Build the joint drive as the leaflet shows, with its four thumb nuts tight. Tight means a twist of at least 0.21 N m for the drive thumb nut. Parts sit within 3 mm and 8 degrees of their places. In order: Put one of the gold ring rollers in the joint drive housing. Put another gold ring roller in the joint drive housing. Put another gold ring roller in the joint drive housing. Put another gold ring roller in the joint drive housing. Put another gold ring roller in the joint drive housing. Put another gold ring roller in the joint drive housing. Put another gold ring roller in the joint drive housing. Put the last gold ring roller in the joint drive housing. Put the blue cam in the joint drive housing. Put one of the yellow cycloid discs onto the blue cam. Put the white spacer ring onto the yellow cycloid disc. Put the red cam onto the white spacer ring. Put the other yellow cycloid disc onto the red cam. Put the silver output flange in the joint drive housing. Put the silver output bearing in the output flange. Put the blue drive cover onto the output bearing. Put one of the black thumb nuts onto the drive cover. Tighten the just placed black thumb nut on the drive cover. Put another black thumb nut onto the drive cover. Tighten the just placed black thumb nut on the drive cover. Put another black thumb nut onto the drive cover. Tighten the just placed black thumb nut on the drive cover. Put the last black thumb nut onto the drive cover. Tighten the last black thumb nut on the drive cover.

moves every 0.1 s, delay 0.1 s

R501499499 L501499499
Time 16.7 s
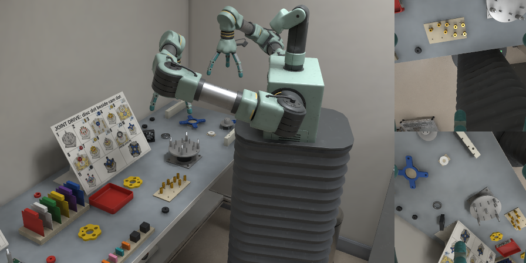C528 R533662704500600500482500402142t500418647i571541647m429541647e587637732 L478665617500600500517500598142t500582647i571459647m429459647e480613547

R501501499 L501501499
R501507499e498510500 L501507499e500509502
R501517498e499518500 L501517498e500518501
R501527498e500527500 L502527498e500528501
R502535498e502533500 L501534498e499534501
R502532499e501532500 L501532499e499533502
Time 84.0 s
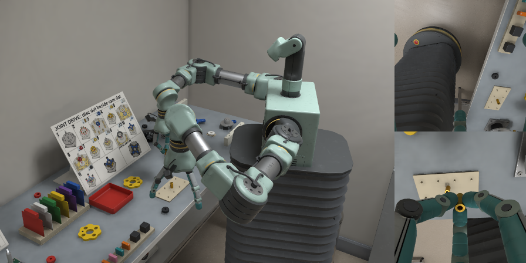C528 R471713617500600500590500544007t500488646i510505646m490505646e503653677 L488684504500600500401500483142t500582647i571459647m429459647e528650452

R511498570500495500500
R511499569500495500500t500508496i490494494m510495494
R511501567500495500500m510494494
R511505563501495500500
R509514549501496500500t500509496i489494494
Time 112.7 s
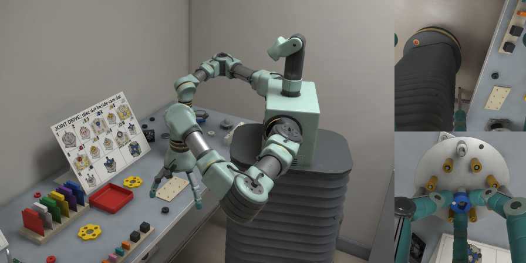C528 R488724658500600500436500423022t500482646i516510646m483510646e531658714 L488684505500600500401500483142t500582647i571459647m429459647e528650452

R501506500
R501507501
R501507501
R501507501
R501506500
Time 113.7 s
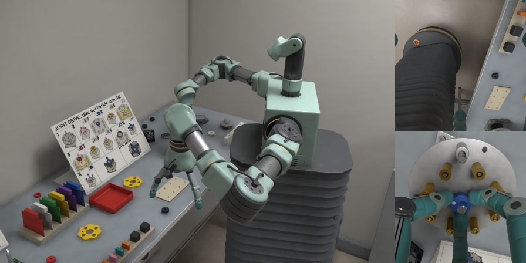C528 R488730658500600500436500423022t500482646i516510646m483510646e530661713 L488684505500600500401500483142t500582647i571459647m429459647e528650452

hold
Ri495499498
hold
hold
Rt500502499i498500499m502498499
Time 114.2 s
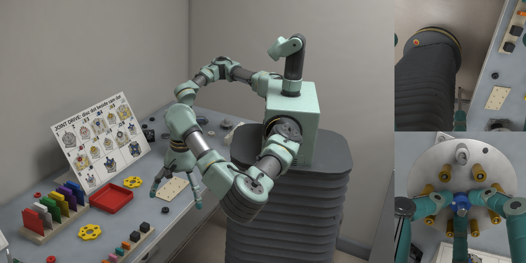C528 R488731658500600500437500423022t500482646i516510646m483510646e530662714 L488684505500600500401500483142t500582647i571459647m429459647e528650452

R501498501t500501500i501500500m501500500
Rt500499500i502501500m499501500
R501496500t500497500i503502500m498502500
R501492500m497501500
R501488500m498501500
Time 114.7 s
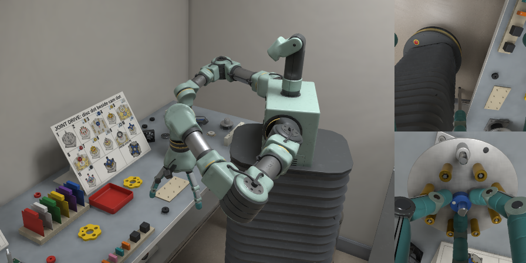C528 R488730658500600500437500423025t500480647i518510646m482511646e531662714 L488684505500600500401500483142t500582647i571459647m429459647e528650452

R501484500t500498500m499500500
R502481501t500498500i501500500
R503472501e501481500
R505462504501499501500
R513455515501495500500
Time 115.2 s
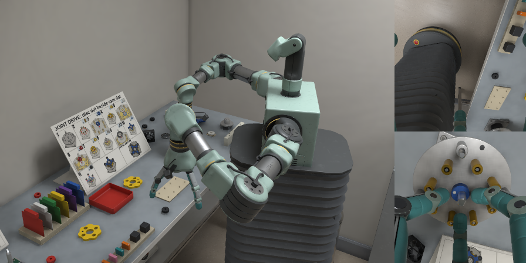C528 R488724658500600500436500423030t500477646i520511646m480512646e531658714 L488684505500600500401500483142t500582647i571459647m429459647e528650452

R524452527501490500500
R534454539500485500500
R540457545500483500500
R542459549500482500500
R543460549500482499500
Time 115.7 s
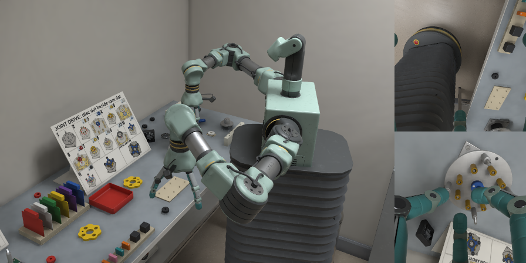C528 R497707668499600501447500415030t500477647i520511646m480512646e544647721 L488684504500600500401500483142t500582647i571459647m429459647e528651452

R543460549500482499500
R543461548500482499500
R541463546500482499500
R538465543501484500500
R530472534501487500500
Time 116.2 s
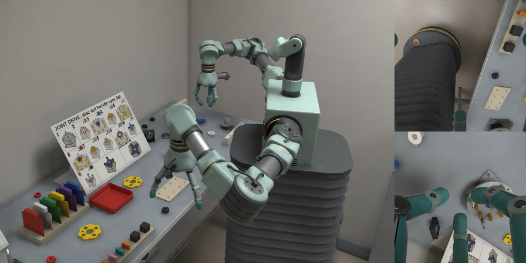C528 R514691687499600500470500405030t500477647i520511646m480512646e569644729 L488684505500600500401500483142t500582647i571459647m429459647e528651452

R521480524501491499500
R512488513
hold
R502497502
hold
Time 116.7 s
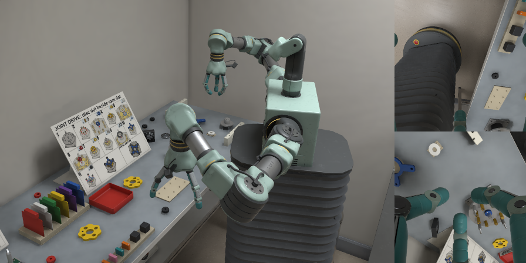C528 R522684697500600500482500402030t500477647i520511646m480512646e580645731 L488684505500600500401500483142t500582647i571459647m429459647e528651452

hold
hold
B500500498
B501500491
B501500479
B502500467
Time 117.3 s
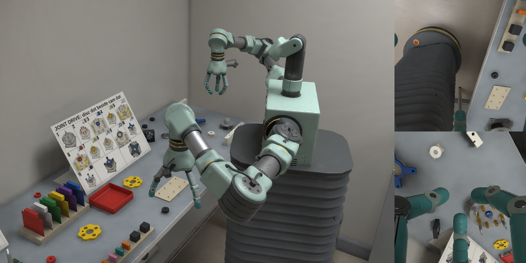C528 R524684698500600500481500402030t500477647i520511646m480512646e581645731 L487684506499600500401500485142t500582647i571459647m429459647e526651453

B502500457
B503500447
B504500438
B505500430
B505500424
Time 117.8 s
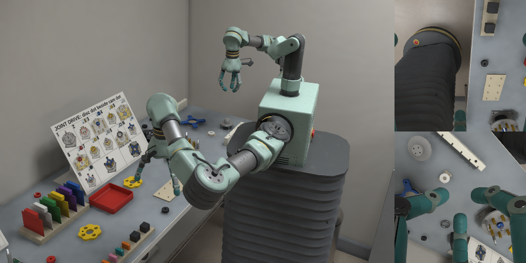C528 R543684707500600500464500407030t500477647i520511646m480512646e602645730 L473684525500600500400500502142t500582647i571459647m429459647e505651464

B504500418
B505500415
B505500413
B505500413
B505500414
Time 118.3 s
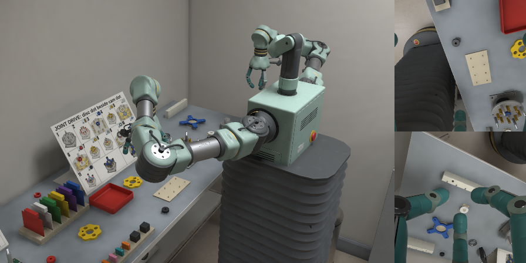C528 R577684715500600500439500421030t500477647i520511646m480512646e640645721 L458684560500600500405500530142t500582647i571459647m429459647e472651492

B505500417
B505500421
B504500427
B504500435
B503500444
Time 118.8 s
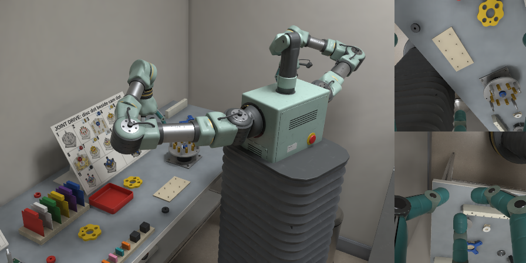C528 R612684713500600500419500442030t500477647i520511646m480512646e678645697 L454684600500600500418500557142t500582647i571459647m429459647e445650534

B503500453
B502500463
B502500475
B501500487
hold
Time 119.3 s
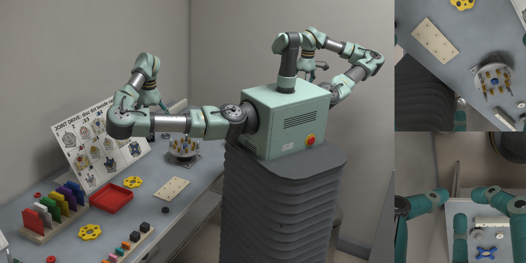C528 R626684710500600500412500452030t500477647i520511646m480512646e689645686 L455684615500600500425500566142t500582647i571459647m429459647e439650551

hold
hold
hold
hold
hold
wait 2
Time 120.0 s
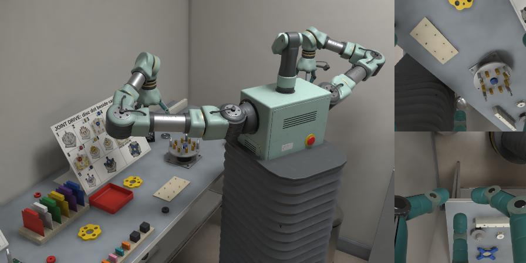C528 R626684709500600500412500452030t500477647i520511646m480512646e689645686 L455684615500600500425500566142t500582647i571459647m429459647e439651551

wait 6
L496499498500495500500t500498500i498501500m502501500
L489499496500489500500t500493502i491505503m509505503
L477503493500477500500t500497500i497502500m503502500
L467508490500467500500t500491499i492505499m508505499
L463522489500460500500t500491499i493504499m507504499
L463537489500459500500t500491499i492505499m508505499
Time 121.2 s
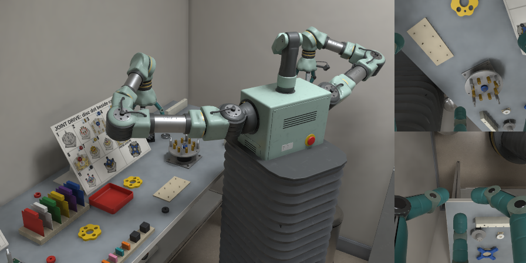C528 R626684710500600500412500452030t500477647i520511646m480512646e689645686 L448685613500600500411500545130t500574647i563464647m437464647e440653547

L471552491500468500500t500492500i491505500m509505500
L479560494500479501500t500494500i491505500m509505500
L488565496500489501500t500494500i496502500m504502500
L494566497500493501500t500493500i496502500m504502500
L498563498500495500500t500496501i496502500m504502500
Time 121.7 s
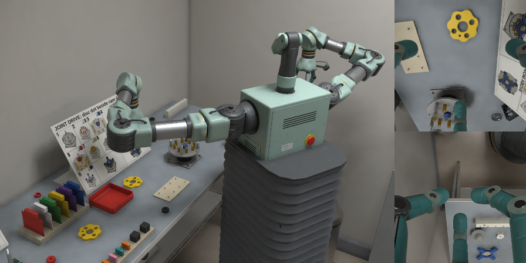C528 R626684709500600500412500452030t500477647i520511646m480512646e689645686 L438704611500600500401500511106t500563647i552470647m448470647e442658542

L500557499501496500500t500492501i483510499m517510499
L501545499501497500500t500501500i498501500m502501500
L501531499t500500499i501500500m499500500
L501517499t500501499i507496500m493496500
hold
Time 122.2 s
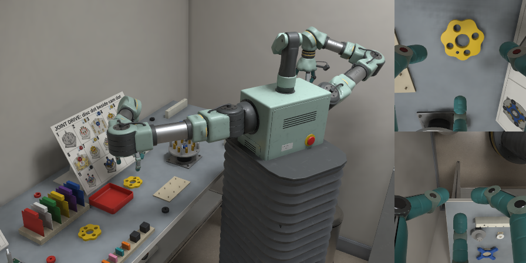C528 R626684709500600500412500452030t500477647i520511646m480512646e689645686 L437726611500600500400500505092t500558647i545474647m455474647e442662541

Lt500499500
hold
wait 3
L499499500
hold
hold
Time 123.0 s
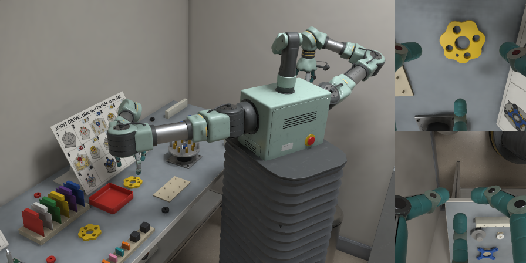C528 R626684709500600500412500452030t500477647i520511646m480512646e689645686 L437728611500600500400500505097t500557647i549472647m451472647e442662541

hold
hold
L500500499500507500500
L500501500499516500500
L500503501499531500500
L500504502499544501500
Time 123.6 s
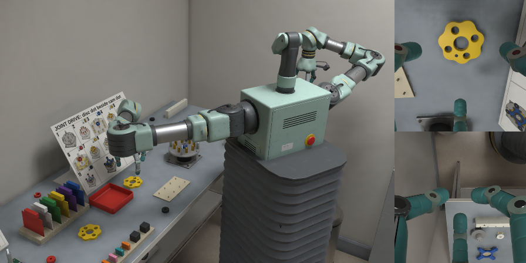C528 R626684709500600500412500452030t500477647i520511646m480512646e689645686 L437729611500600500401500511097t500557647i549472647m451472647e442662541

L500506502500553500500
L499506502500557500500
L499507502500558500500
L499506502500558500500
L500506503500559500500e497499505
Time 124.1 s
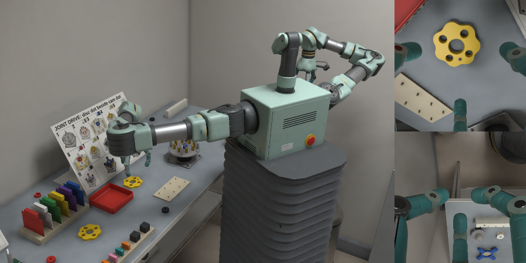C528 R626684709500600500412500452030t500477647i520511646m480512646e689645686 L436731612500600499429500571097t500557647i549472647m451472647e441663542

L500506503500559500500e497499506
L500506503500559500500e497498506
L499506502500558500500
L499506502500558500500
L499506502500558500500
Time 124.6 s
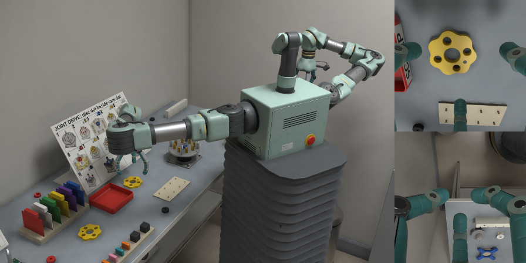C528 R626684709500600500412500452030t500477647i520511646m480512646e689645686 L436734613500600500503500600097t500557647i549472647m451472647e441663544

L499507502500559500500
L499507502500559500500
L500507502499559500500
L500506502500559500500
L500506502499558500500
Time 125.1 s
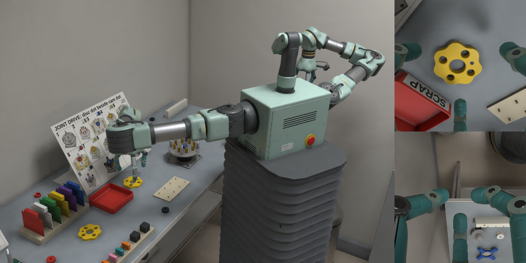C528 R626684709500600500412500452030t500477647i520511646m480512646e689645686 L435737615499600500574500567097t500557647i549472647m451472647e440663546

L499505502500558499500
L499505502500558500500
L499506502500556500500
L500513501500544500500e497500508
L500521501500529500500
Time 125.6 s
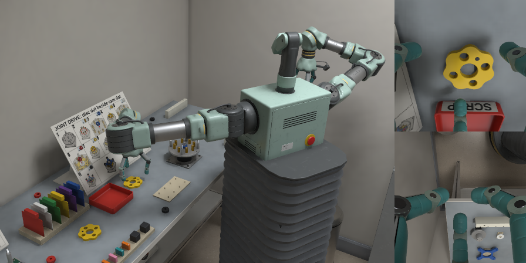C528 R626684709500600500412500452030t500477647i520511646m480512646e689645686 L435740616500600500600500494097t500557647i549472647m451472647e440664547

L500522501500515500500
L500519500
L500511499
L501505499
hold
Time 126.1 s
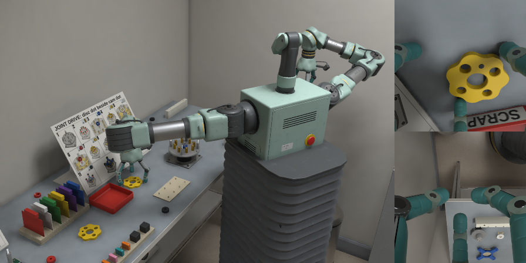C528 R626684710500600500412500452030t500477647i520511646m480512646e689645686 L435747616499600500595500468097t500557647i548472646m451472647e439665550

hold
hold
Lt500495500i496502500m504502500
Lt500494500i495503500m504503500
hold
Li495503500m505503500
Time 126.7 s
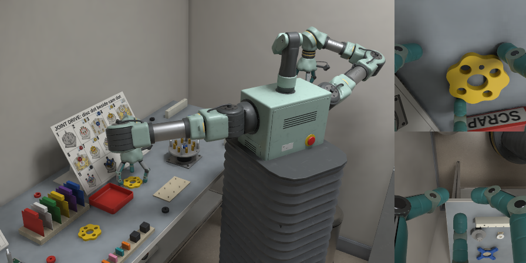C528 R626684710500600500412500452030t500477647i520511646m480512646e689645686 L435748616499600500595501467093t500554646i547473646m453473646e439665550

Lt500497500i495503500
Lt500497500m505503500
Lt500495500i495503500m505503500
hold
Lt500499500i498501500m502501500
L500499499t500495500i494504500m507505500
L500493499500499499500t500490499i489507499m513508499
L500480499t500488499i486508499m516510498
L500463499i489506499m513510498
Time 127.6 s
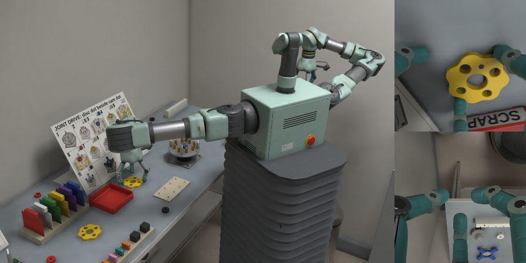C528 R626684710500600500412500452030t500477647i520511646m480512646e689645686 L435747616500600500595500468077t500550646i536479645m459474646e439664550

L503447501t500486499i492505499m512513498
L506436504500500500500t500490499i499501500m507512499
L512434511500499500500t500492499i504498501m504511499
L519437518499497500500t500494499i506496501m503510499
L529450528499493500500t500496499i507496501m502509499
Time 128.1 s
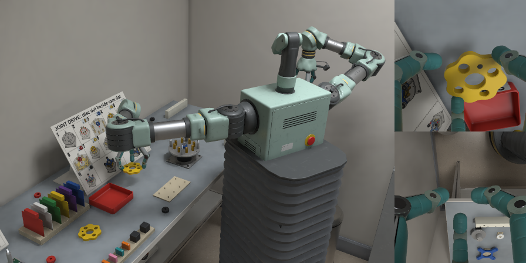C528 R626684709500600500412500452030t500477647i520511646m480512646e689645686 L436728617500600500595500468071t500548647i529484645m460473647e440661547

L539466537499489500500t500496500i505497501m503507500
L546481544500486500500t500496500i504498501m503506500e491489551
L550492547500486500500t500494500i501500500m505507500
L551497549500486500500t500491499i496502499m509509499
L552498549500486499500t500490499i493504498m512511498
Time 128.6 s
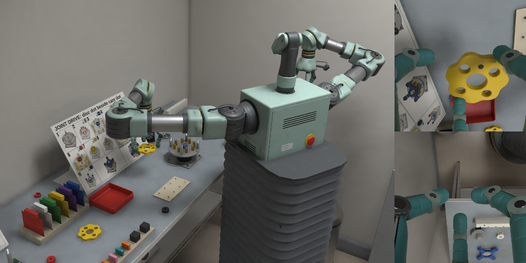C528 R626684710501600500412500452030t500477647i520511646m480512646e689645686 L451715632500600500598500482078t500549647i536479646m457474647e437656563

L552499549500486499500i494503499
L552499548501486499500t500492499i498501500m509510498
L551500548501486500500t500493499i503498501m506509499
L550501547501485500500t500495500i505497501m504508500
L544507541500487500500i505497501m503507500
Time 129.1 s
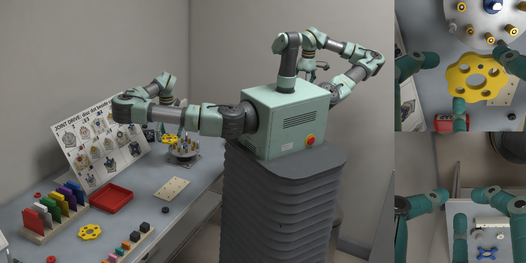C528 R626684710500600500412500452030t500477647i520511646m480512646e689645686 L471715651500600499600500501073t500549647i531482645m459474646e438656589

L533516530t500496500i504498501m503506500
L521522518i502499500
L510524508t500493499i498501499m508508498
L503518502t500491499i495503499m511510498
L500511499t500490499i494503499m511511498
